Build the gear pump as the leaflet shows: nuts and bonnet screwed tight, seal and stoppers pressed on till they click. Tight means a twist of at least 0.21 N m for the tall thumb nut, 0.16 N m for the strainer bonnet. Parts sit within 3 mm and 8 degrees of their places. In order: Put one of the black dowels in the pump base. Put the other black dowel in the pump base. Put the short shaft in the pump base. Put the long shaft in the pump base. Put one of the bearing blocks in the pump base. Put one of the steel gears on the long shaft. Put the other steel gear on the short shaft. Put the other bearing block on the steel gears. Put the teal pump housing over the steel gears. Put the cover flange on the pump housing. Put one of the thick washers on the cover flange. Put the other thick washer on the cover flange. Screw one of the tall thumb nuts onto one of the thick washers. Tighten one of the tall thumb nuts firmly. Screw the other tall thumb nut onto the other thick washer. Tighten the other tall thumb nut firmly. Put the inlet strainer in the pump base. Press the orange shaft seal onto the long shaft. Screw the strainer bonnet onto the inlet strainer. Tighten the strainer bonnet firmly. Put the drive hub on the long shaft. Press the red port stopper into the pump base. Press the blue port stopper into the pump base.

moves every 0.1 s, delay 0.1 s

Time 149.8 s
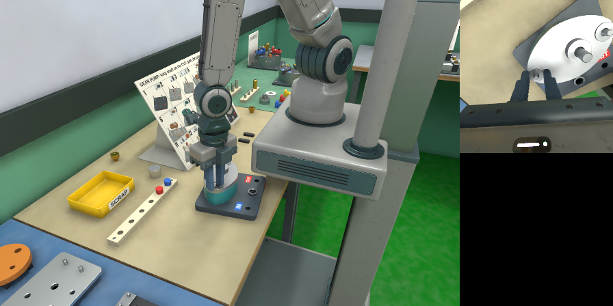C531 R490620407500600500571501570023e511476417

hold
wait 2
R500500500500500500515
R500500500500500500508
hold
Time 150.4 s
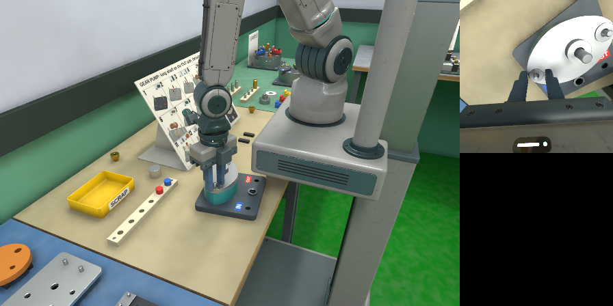C531 R490620407500600500571501570038e511476417

hold
R500495500
R500485500
R492475505500499500500
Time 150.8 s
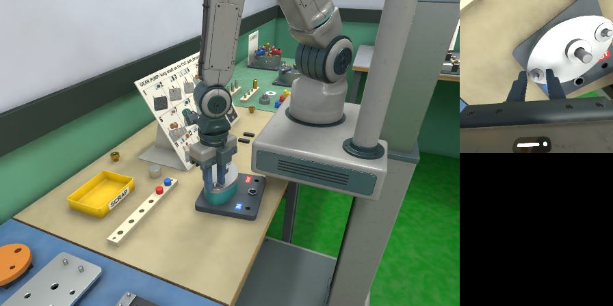C531 R490619407500600500571500570031e513474418

R478469514500498500500
R462470523500496500516
R450475529500495500500
R444479533500494500500
